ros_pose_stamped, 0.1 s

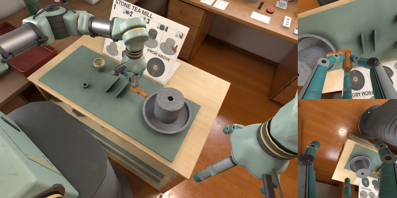R 360 -355 1126, 0 0 -100, 0 100 0, 142, tips 0 -82 147, 71 41 147, -71 41 147. L 502 63 939, -1 0 -100, -41 91 1, 14, tips 0 15 145, 13 -8 146, -13 -8 146. Base. Camera 156 -251 1525, 45 30 -84, 63 -77 7
right_pose: {position: {x: 0.3602, y: -0.3553, z: 1.1264}, orientation: {x: -0.001, y: -1.000, z: 0.000, w: 0.001}}
right_gripper: {position: 0.1421}
right_thumb: {thumb_x: 0.0000, thumb_y: -0.0818, thumb_z: 0.1467}
right_index: {index_x: 0.0707, index_y: 0.0408, index_z: 0.1467}
right_middle: {middle_x: -0.0707, middle_y: 0.0408, middle_z: 0.1467}
left_pose: {position: {x: 0.5023, y: 0.0634, z: 0.9387}, orientation: {x: 0.210, y: -0.978, z: -0.003, w: 0.004}}
left_gripper: {position: 0.0142}
left_thumb: {thumb_x: 0.0000, thumb_y: 0.0152, thumb_z: 0.1453}
left_index: {index_x: 0.0130, index_y: -0.0077, index_z: 0.1455}
left_middle: {middle_x: -0.0128, middle_y: -0.0077, middle_z: 0.1455}
base: {forward: 0.0000, left: 0.0000, turn_left: 0.000}

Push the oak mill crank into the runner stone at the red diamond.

right_pose: {position: {x: 0.3603, y: -0.3552, z: 1.1263}, orientation: {x: 0.000, y: -1.000, z: 0.000, w: 0.001}}
left_pose: {position: {x: 0.5133, y: 0.0407, z: 0.9454}, orientation: {x: 0.278, y: -0.961, z: -0.002, w: 0.001}}
left_gripper: {position: 0.0265}
left_thumb: {thumb_x: 0.0000, thumb_y: -0.0139, thumb_z: 0.1262}
left_index: {index_x: -0.0217, index_y: 0.0130, index_z: 0.1142}
left_middle: {middle_x: 0.0219, middle_y: 0.0129, middle_z: 0.1143}
